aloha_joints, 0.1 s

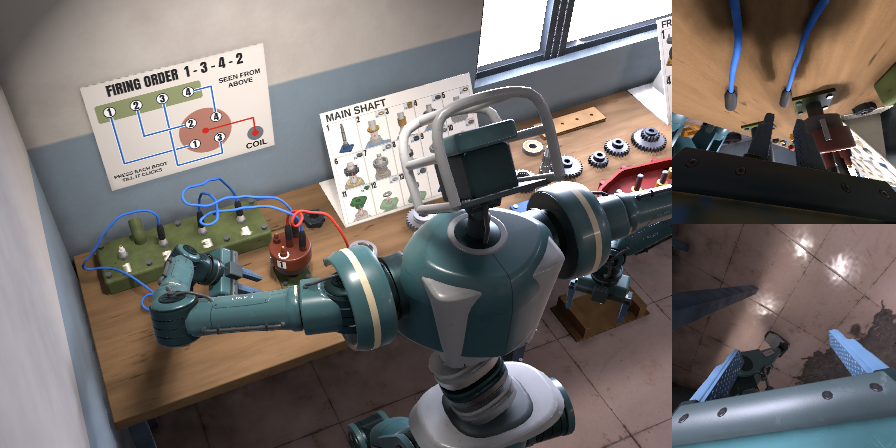R joints 48 101 -115 124 -135 35 -90, 137 -431 695, 0 0 -100, -70 -71 0, 110. L joints 75 72 -102 85 139 -61 52, 426 318 819, 1 -72 -70, 89 -31 33, 26. Torso joints 361. Base. Camera -785 543 2211, 67 -24 -70, -37 -93 -3
[1.301, 1.250, -1.779, 1.491, 2.430, -1.059, 0.914, 0.24, 0.846, 1.758, -1.999, 2.171, -2.351, 0.618, -1.569, 1.00, 0.361, 0.000, 0.000, 0.000]

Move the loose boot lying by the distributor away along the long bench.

[1.298, 1.243, -1.780, 1.484, 2.434, -1.064, 0.916, 0.24, 0.846, 1.758, -1.999, 2.171, -2.351, 0.618, -1.569, 1.00, 0.361, 0.000, 0.000, 0.000]
